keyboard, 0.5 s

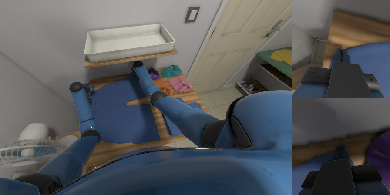R -92 654 707, -15 82 55, 97 0 25, 4. L -456 656 496, -14 83 53, 97 0 26, 7. Base. Camera 1450, 0 84 55, 100 0 0

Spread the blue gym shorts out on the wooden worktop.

R> d2 r30 s9 i7 j2 z2 L> d1 r23 s4 i6 j2
